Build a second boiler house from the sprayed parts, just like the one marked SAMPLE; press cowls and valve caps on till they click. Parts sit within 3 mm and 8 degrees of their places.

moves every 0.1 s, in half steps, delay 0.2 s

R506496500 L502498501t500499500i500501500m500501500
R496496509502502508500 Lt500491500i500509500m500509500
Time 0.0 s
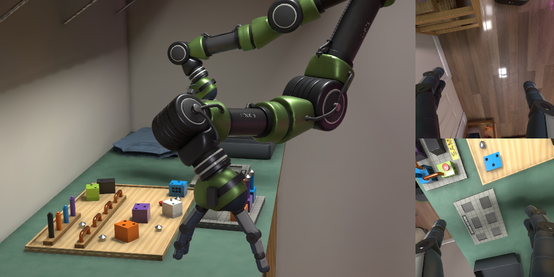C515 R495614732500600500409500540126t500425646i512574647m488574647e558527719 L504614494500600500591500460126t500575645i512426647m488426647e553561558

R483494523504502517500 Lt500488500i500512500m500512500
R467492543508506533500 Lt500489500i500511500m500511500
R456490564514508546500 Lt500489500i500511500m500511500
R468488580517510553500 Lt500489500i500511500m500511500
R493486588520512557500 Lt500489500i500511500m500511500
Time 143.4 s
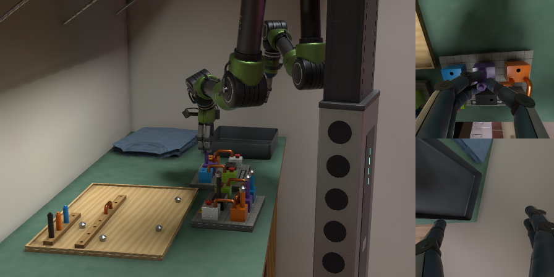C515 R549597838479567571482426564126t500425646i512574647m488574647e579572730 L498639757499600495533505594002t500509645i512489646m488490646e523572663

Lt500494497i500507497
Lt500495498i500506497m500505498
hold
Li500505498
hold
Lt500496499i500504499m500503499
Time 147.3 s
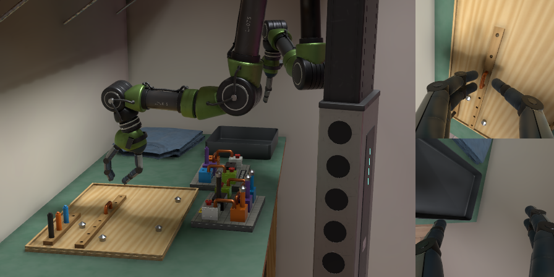C515 R549597838479567571482426564126t500425646i512574647m488574647e579572730 L435638677466594503594534500022t500520646i512481646m488481647e518573650

hold
L499506494498502500500
hold
hold
L500500500
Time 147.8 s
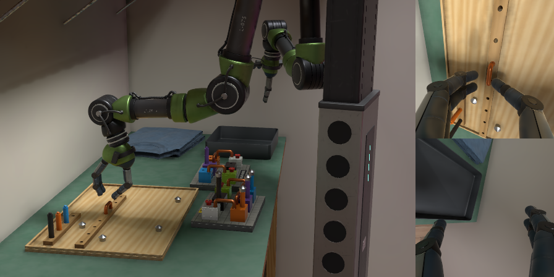C515 R549597838479567571482426564126t500425646i512574647m488574647e579572730 L429646668470595505594531485022t500520646i512481646m488481647e513572650

L500502500
L500512500
L500524498498498500500
L500532498
L501536498
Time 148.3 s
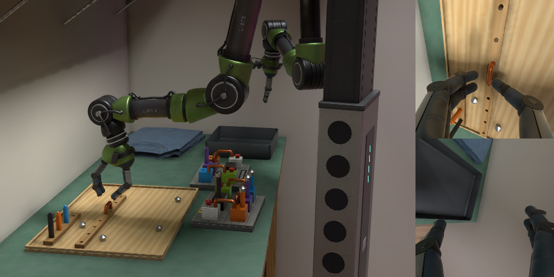C515 R549597838479567571482426564126t500425646i512574647m488574647e579572730 L428646668470595505594531485022t500520646i512481646m488481647e512572650

L502532500500500500500
L502524500
L502514500
hold
hold
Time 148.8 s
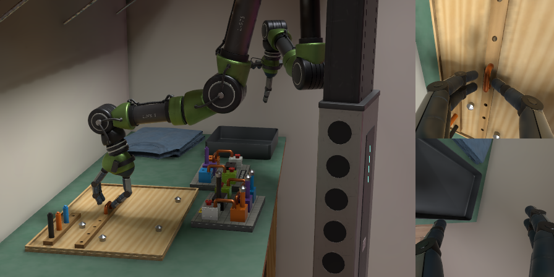C515 R549597838479567571482426564126t500425646i512574647m488574647e579572730 L428653668470595504594531485022t500520646i512481646m488481647e510572651

hold
Lt500496500i500504500m500505500
Lt500495500
Lt500495500i500504500m500506500
Lt500495500i500504500m500506500
Lt500495500i500504500m500506500
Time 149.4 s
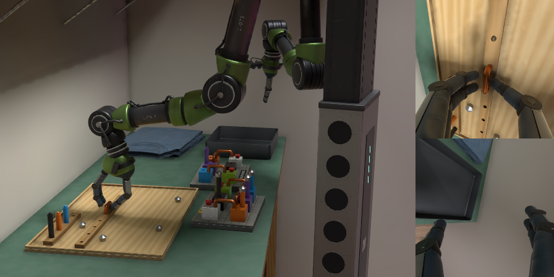C515 R549597838479567571482426564126t500425646i512574647m488574647e579572730 L428654668470595504594531485017t500517646i512483646m488484647e510572651

Lt500495500i500504500m500506500
Lt500499500i500505500m500501500
Li500505500
Lt500495498i500502499m500505498
Lt500491496i500503498m500508497
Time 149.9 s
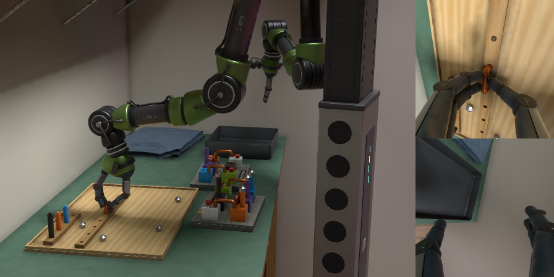C515 R549597838479567571482426564126t500425646i512574647m488574647e579572730 L428654668470595504594531485007t500513646i512488647m488489648e510572651

L502498500t500487495i500505497m500510496
L502480500t500489495i500506497
L502458501t500490496i500507497
L511430510
L525412525501500504500
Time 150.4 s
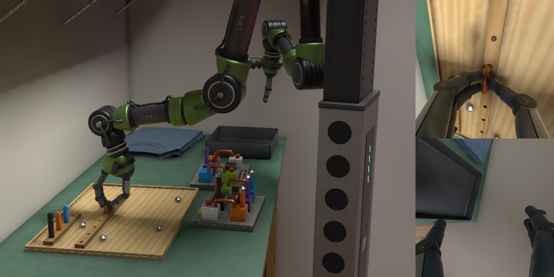C515 R549597838479567571482426564126t500425646i512574647m488574647e579572730 L428653668470595504594531485005t500511645i512488646m488489647e510572651

L560420559502500508500
L592442594505500513500
L619466620
L633480634503500505500
L636486639502500500500
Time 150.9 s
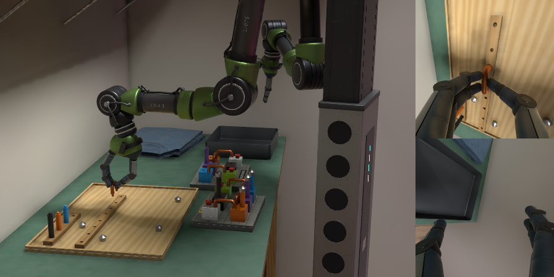C515 R549597838479567571482426564126t500425646i512574647m488574647e579572730 L433641673467594504593533485005t500511645i512488646m488489647e519573650

L637490641501500496500
L637490641
L639490640499502496500
L639490642
L639490642502502500500
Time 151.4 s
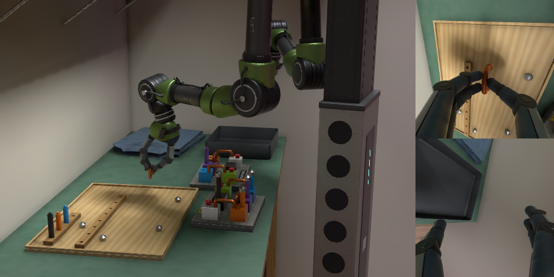C515 R549597838479567571482426564126t500425646i512574647m488574647e579572730 L460637702465593505592536486005t500511645i512488646m488489647e529574647

L641492642
L639494640502500501500
L630506632502500501500
L616520617
L586536586
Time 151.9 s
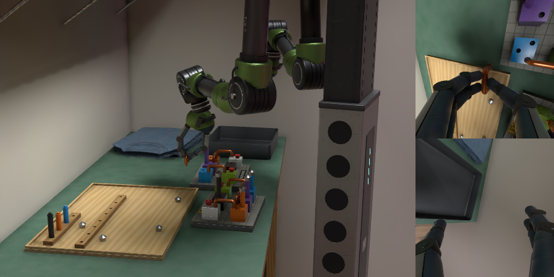C515 R549597838479567571482426564126t500425646i512574647m488574647e579572730 L486635729464593505592536485005t500511645i512488646m488489647e527574652

L556542552
L529536526
hold
hold
hold
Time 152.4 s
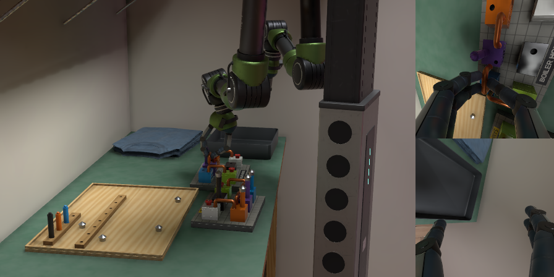C515 R549597839479567571482426564126t500425646i512574647m488574647e579572730 L501640745463593505592537485005t500511645i512488646m488489647e526573662

hold
hold
L501500498500508502500
L501502498500512502500
L503506495500512502500
L501510496
